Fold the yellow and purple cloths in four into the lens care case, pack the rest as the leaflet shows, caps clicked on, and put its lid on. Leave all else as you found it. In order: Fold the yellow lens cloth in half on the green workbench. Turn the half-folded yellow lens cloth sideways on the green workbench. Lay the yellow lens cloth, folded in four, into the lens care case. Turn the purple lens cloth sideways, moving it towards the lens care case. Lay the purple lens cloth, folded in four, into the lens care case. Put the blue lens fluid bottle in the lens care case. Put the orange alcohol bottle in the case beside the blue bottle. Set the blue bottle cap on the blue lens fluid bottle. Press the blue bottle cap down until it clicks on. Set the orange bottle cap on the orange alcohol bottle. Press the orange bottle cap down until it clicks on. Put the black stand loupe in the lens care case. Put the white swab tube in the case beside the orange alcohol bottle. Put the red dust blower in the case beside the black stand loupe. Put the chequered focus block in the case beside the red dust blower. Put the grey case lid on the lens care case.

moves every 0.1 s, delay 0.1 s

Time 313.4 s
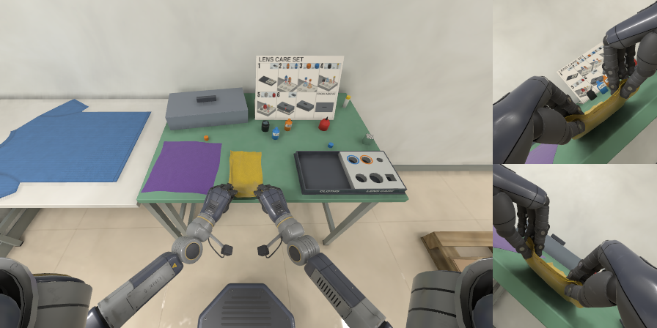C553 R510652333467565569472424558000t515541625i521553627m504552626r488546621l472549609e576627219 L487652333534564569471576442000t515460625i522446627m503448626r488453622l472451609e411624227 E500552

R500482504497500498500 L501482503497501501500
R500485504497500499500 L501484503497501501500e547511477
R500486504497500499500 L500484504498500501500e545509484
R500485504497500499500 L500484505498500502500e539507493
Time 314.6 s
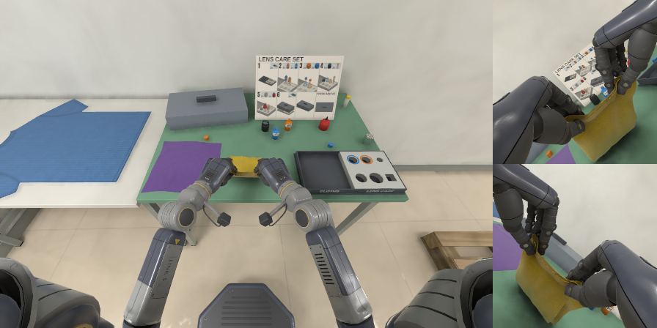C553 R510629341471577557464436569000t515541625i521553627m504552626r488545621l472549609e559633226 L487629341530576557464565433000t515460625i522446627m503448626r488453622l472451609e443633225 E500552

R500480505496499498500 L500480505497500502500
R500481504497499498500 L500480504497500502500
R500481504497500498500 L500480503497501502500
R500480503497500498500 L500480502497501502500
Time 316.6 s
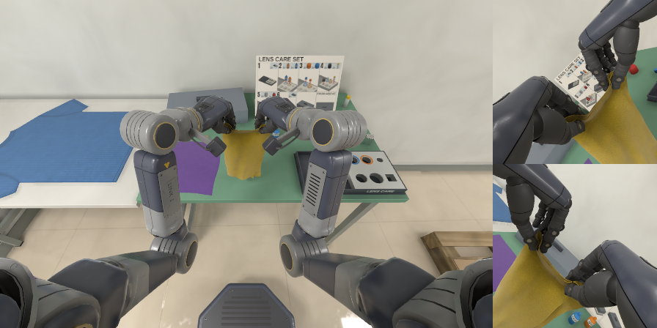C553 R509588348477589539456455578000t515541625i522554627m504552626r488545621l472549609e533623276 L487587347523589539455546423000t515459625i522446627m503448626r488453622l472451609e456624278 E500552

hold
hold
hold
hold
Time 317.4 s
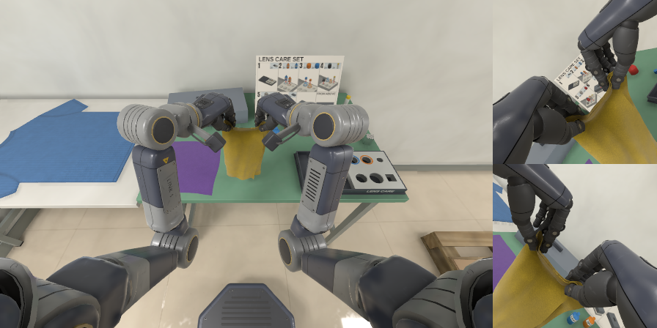C553 R509586348478590538455456578000t515541625i522554627m504552626r488545621l472549609e532621278 L487586347523589539455545423000t515459625i522446627m503448626r488453622l472451609e456623280 E500552

hold
hold
hold
hold
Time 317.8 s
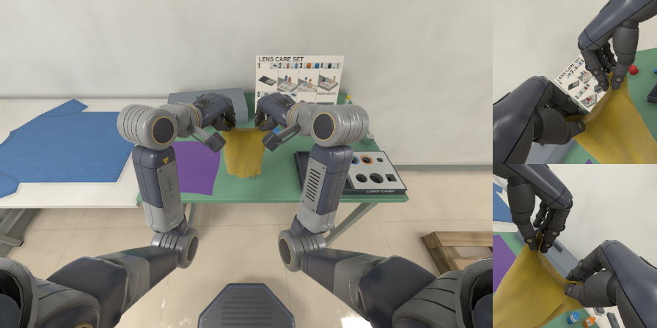C553 R509586348478590538455456578000t515541625i522554627m504552626r488545621l472549609e532621278 L487586347523589539455545423000t515459625i522446627m503448626r488453622l472451609e456623280 E500552

hold
hold
hold
hold
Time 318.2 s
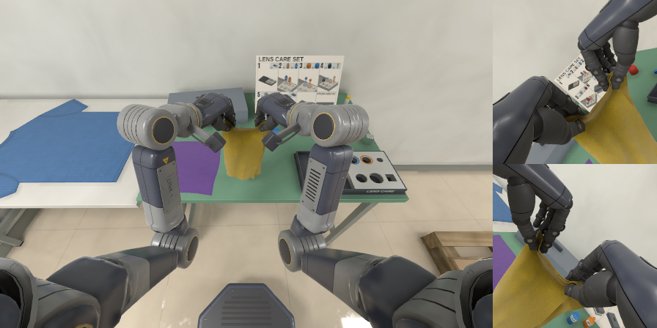C553 R509586348478590538455456578000t515541625i522554627m504552626r488545621l472549609e532621278 L487586347523589539455545423000t515459625i522446627m503448626r488453622l472451609e456623280 E500552

B500497500
B501489500
B502477500
R505500499 B502466500
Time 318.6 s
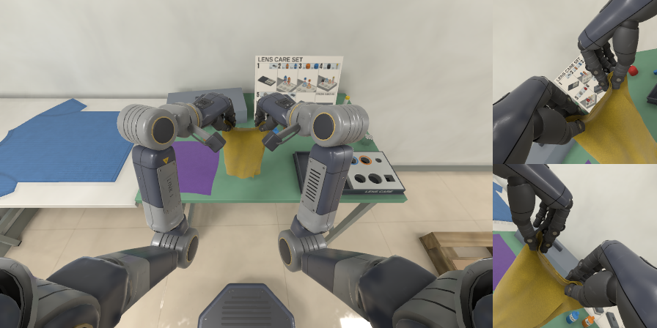C553 R510586348478590538455456578000t515541625i522554627m504552626r488545621l472549609e533621278 L488586347524589539455546423000t515459625i522446627m503448626r488453622l472451609e457623280 E500552

B503457500
L505499498500500501500 B504449500
B504443500
B504440500
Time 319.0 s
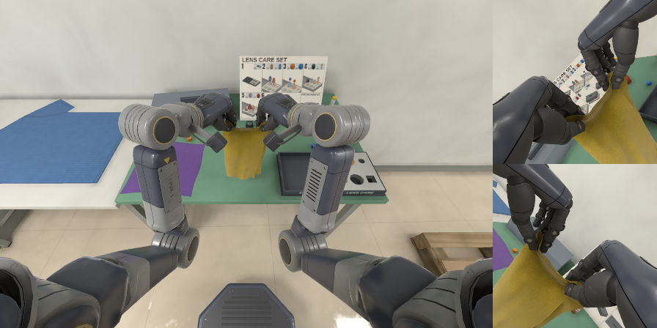C553 R510586348478590538456456578000t515541625i522554627m504552626r488545621l472549609e529622278 L488586347523589539455545423000t515459625i522446627m503448626r488453622l472451609e453623280 E500552

B504438500
B505438500
B505440501
B504444501
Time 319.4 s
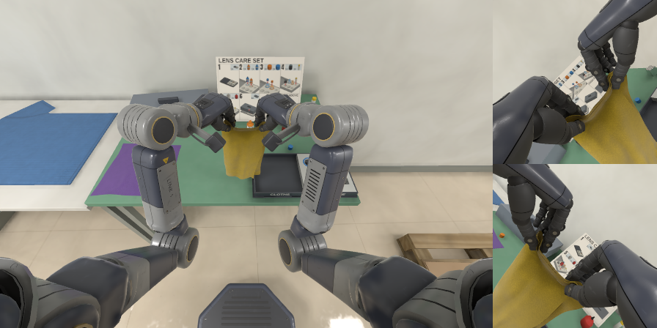C553 R509586348478590538455456578000t515541625i522554627m504552626r488545621l472549609e528622278 L487586347523589539455545423000t515459625i522446627m503448626r488453622l472451609e453623280 E500552

B503450500
B503458499
B502467500
B501477500
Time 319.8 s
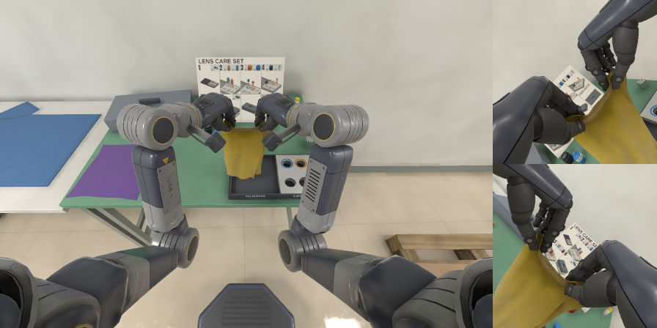C553 R509586348477590538456455578000t515541625i522554627m504552626r488545621l472549609e530622278 L487586347522589539455545423000t515459625i522446627m503448626r488453622l472451609e455623280 E500552

B501488500
hold
hold
hold
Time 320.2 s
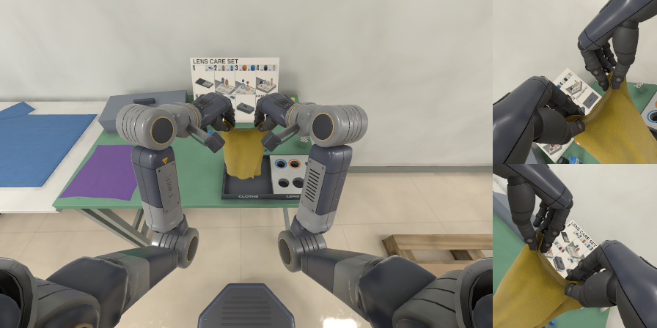C553 R509586348478590538455456578000t515541625i522554627m504552626r488545621l472549609e531621278 L487586347523589539455545423000t515459625i522446627m503448626r488453622l472451609e455623280 E500552

hold
L503499499
hold
hold
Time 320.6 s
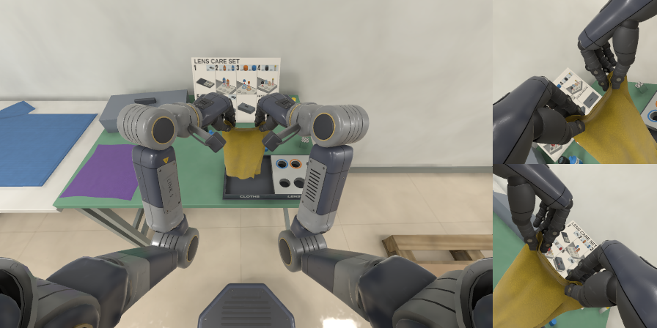C553 R509586348478590538456456578000t515541625i522554627m504552626r488545621l472549609e532622278 L487586347523589539455545423000t515459625i522446627m503448626r488453622l472451609e456623280 E500552

hold
hold
hold
hold
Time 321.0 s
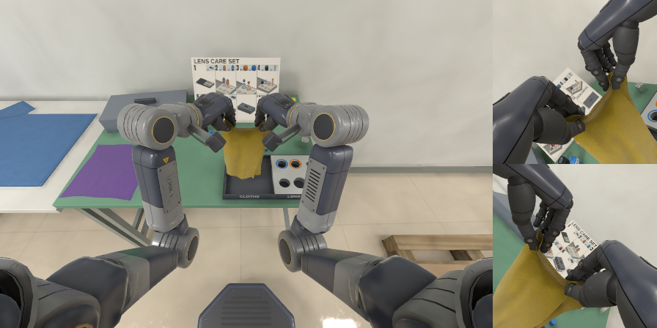C553 R509586348478590538455456578000t515541625i522554627m504552626r488545621l472549609e532622278 L487586347523589539455545423000t515459625i522446627m503448626r488453622l472451609e456623280 E500552

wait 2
R502499494 L501500495500501500500
R503500489 L503500490500502500500
R504500485 L504500486500503500500
R505500483 L505500484500504500500
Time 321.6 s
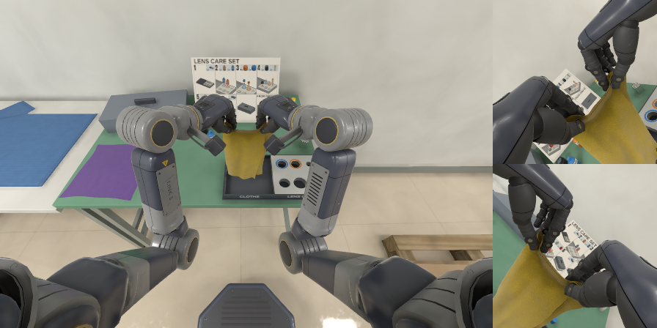C553 R510586345478590538455456578000t515541625i522554627m504552626r488545621l472549609e532622277 L488586345524589539453545424000t515459625i522446627m503448626r488453622l472451609e456623279 E500552

R505501484501500500500 L505502485500504500500
R504502487 L504503487500504500500
R503503491 L502504491500504500500
R502505495 L500506495500503500500
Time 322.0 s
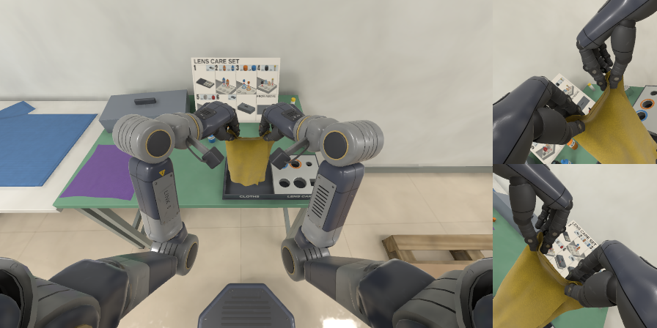C553 R512587339478589540456455577000t515541625i522554627m504552626r488545621l472549609e534624274 L490587339526589537449545427000t515459625i522446627m503448626r488453622l472451609e456625277 E500552

R501510498 L500510498
R500514500 L500514500
R500515501 L500515502
R500514502 L500514503
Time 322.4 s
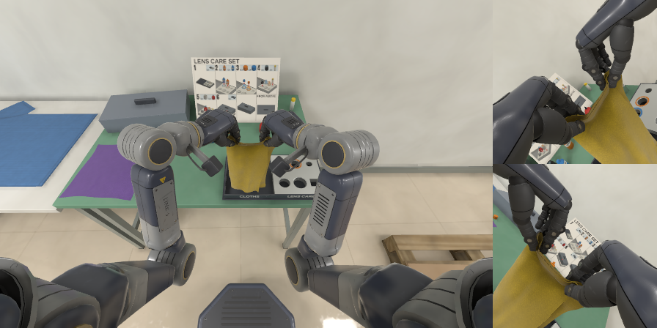C553 R512592339478589539456455577000t515541625i522554627m504552626r488545621l472549609e536627269 L490592339527589536447545428000t515459625i522446627m503448626r488453622l472451609e455627272 E500552

R500513506499500500500 L500512506
R501511510 L500511510499500501500
R501510511 L500510511
R500510511499500499500 L500509510
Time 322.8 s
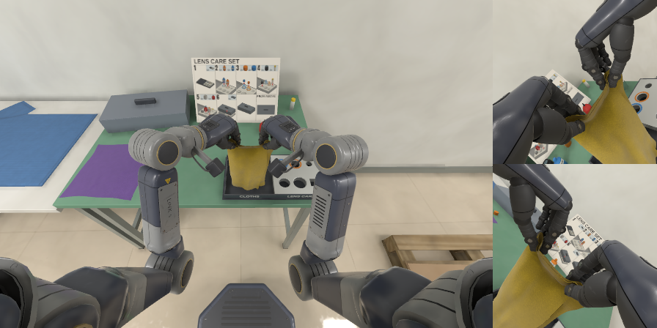C553 R512598343478590538455456578000t515541625i522554627m504552626r488545621l472549609e538629265 L491599343526590535447544428000t515459625i522446627m503448626r488453622l472451609e453629268 E500552

R500510510 L500510509
R500510509 L500510509499500501500
R500510509 L500510510
R501510510 L500509510
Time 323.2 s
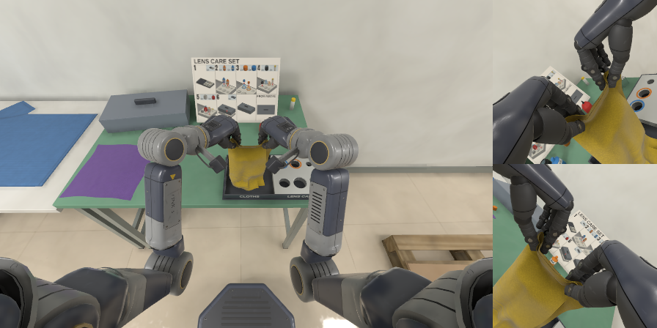C553 R512603348479590537455457578000t515541625i522554627m504552626r488545621l472549609e539630264 L491603348525590534447543427000t515459625i522446627m503448626r488453622l472451609e453629268 E500552

R501510510 L499509510
R500509510499500499500 L499510510
R500509510 L500510510500500500500
R500509510 L500509510
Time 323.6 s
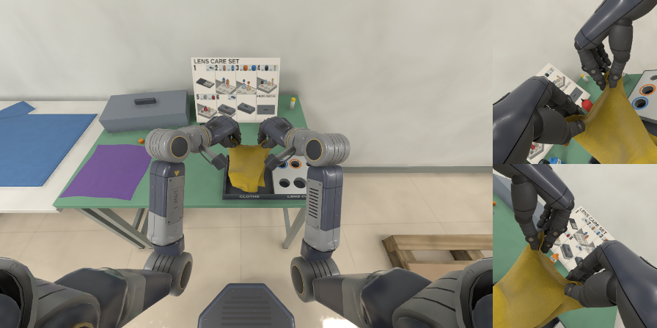C553 R512607352479591536455458579000t515541625i522554627m504552626r488545621l472549609e539630264 L490607352525590534446543427000t515459625i522446627m503448626r488453622l472451609e453630267 E500552

R501510510 L500509510499500501500
R501509510 L500509510
R500509510 L500509511
R500509510499500500500 L500509511
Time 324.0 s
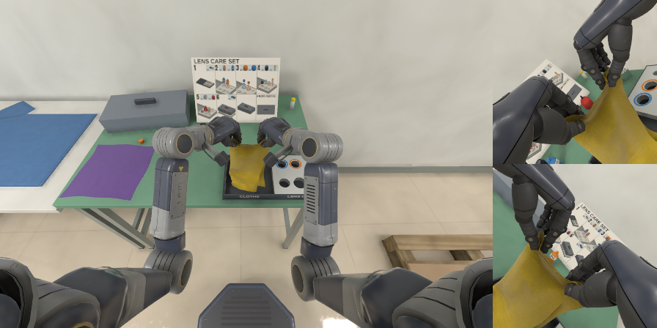C553 R513612357479591536455458579000t515541625i522554627m504552626r488545621l472549609e539630264 L491612357524591533446541427000t515459625i522446627m503448626r488453622l472451609e453629268 E500552

R500509510 L500509510
R500510510500500499500 L500509510500500500500
R500510510 L500509510
R500509510 L500510510500500501500
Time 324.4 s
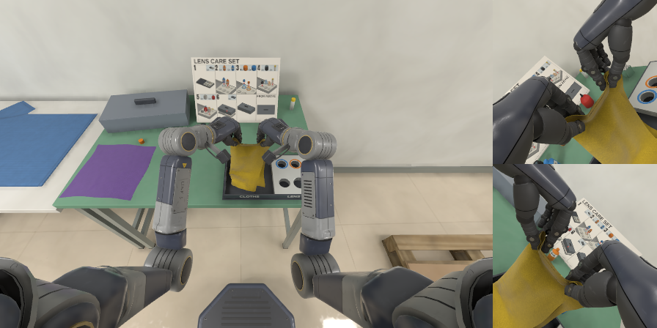C553 R513617362480591535454460579000t515541625i522554627m504552626r488545621l472549609e539629265 L491616363525591533446541426000t515459625i522446627m503448626r488453622l472451609e453629269 E500552

R500509510500500500500 L500510509
R500510509499500500500 L500509509499500500500
R501509509 L499509510
R500509510 L499509510500500501500
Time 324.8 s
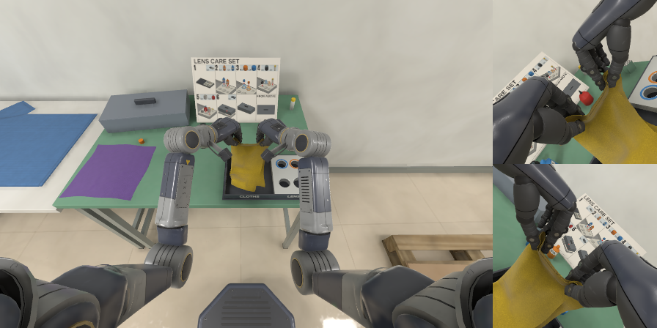C553 R513622368480592534454460580000t515541625i522554627m504552626r488545621l472549609e539629267 L491622368524592532446540426000t515459625i522446627m503448626r488453622l472451609e453628271 E500552

R500510510500500499500 L500510510
R500510509 L500510510
R500509510 L500510510500500500500
R500510510499500500500 L500509510
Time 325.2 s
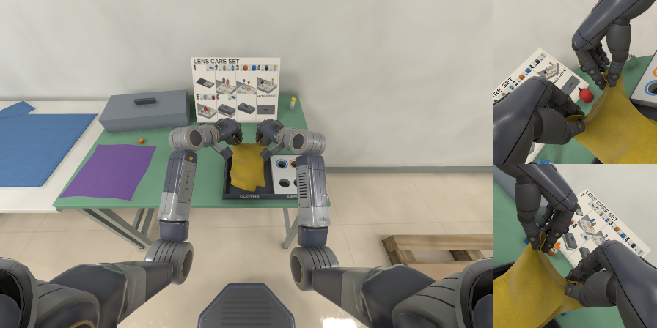C553 R512626373481592534454461580000t515541625i522554627m504552626r488545621l472549609e539628269 L491626373523592531445539426000t515459625i522446627m503448626r488453622l472451609e453627273 E500552

R501510510 L500509509499500500500
R501509509 L500510509
R500508509500501499500 L500509509500500501500
R500508508 L500507508
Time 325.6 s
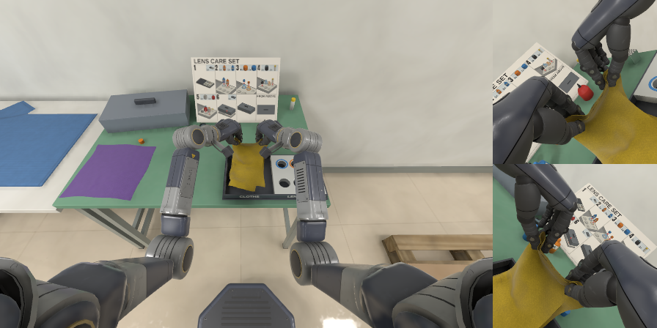C553 R513631377481593533454462581000t515541625i522554627m504552626r488545621l472549609e539627271 L491631378523593530445538426000t515459625i522446627m503448626r488453622l472451609e453626275 E500552

R500507506 L500506506
R500504504 L500505504
R500501501
hold
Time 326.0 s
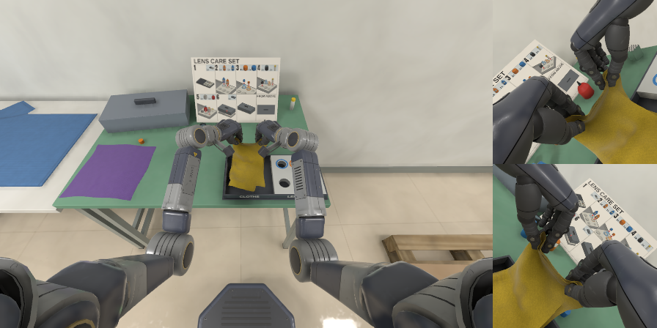C553 R513633380482593533454463581000t515541625i522554627m504552626r488545621l472549609e538626272 L491633380522593530445538426000t515459625i522446627m503448626r488453622l472451609e453625276 E500552

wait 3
R501499499
L500500498
hold
hold
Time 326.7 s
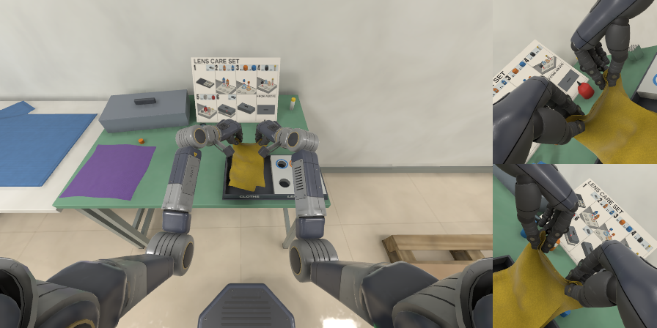C553 R513633380482593533454462581000t515541625i522554627m504552626r488545621l472549609e539626272 L491633380522593530445538426000t515459625i522446627m503448626r488453622l472451609e453625276 E500552

L499499499
hold
R500500497 L500500497
R500501494 L500501494
R501502490 L500502490
R501503488 L500502488
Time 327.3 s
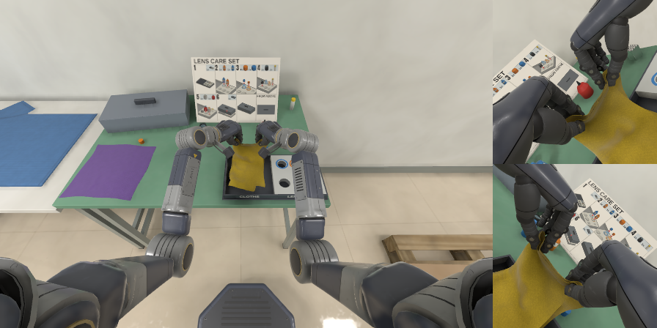C553 R513633379482593533454462581000t515541625i522554627m504552626r488545621l472549609e539627271 L491634379522593530445538426000t515459625i522446627m503448626r488453622l472451609e453626275 E500552

R500504487 L500503487
R500504487 L499504487499500500500
R501505487499499500500 L499505487
R501505488 L500505488
